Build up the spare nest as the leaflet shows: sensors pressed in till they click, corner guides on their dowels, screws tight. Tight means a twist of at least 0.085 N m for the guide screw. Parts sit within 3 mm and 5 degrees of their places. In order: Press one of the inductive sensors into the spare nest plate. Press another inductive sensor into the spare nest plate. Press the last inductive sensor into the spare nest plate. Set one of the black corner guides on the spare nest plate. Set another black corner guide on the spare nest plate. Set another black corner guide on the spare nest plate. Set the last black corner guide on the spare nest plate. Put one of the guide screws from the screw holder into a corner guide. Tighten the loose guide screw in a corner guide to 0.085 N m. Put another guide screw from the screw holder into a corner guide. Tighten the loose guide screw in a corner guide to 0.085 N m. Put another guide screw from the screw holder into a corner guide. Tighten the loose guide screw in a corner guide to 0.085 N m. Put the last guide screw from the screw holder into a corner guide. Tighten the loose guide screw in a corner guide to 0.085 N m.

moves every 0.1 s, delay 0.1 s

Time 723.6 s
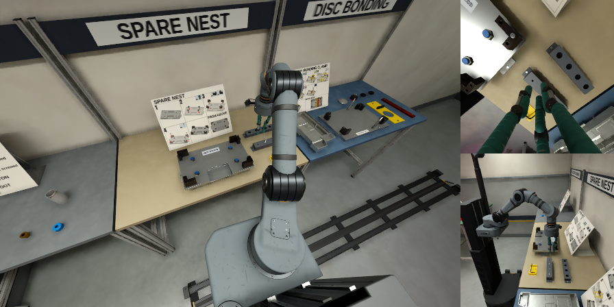C551 R547664422500600500465500594024e546568368 E483552

R519527501501473500500
R511523500500484500500
R505514500500493500500
R502506500
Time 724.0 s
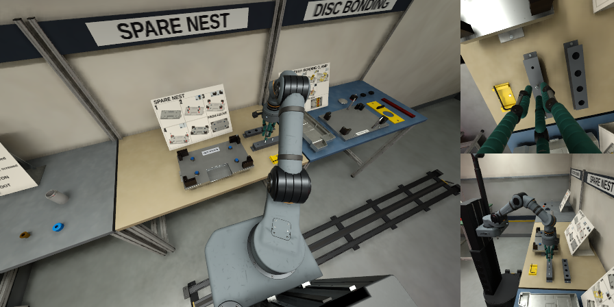C551 R558675421500600500423500564024e553573370 E483552

hold
R500500500500500500500
hold
hold
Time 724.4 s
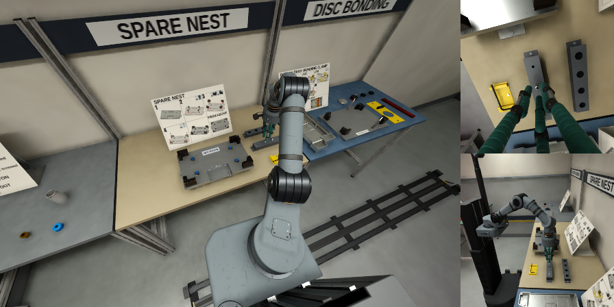C551 R559677422500600500422500562024e553574371 E483552

R499502500
R499505500
R500509500
R500511500
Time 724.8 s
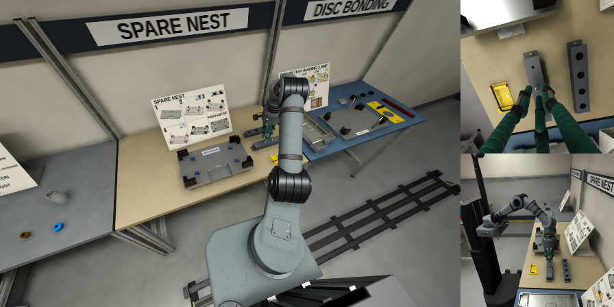C551 R559678422500600500422500562024e553575371 E483552

R501509500
R500506500
hold
hold
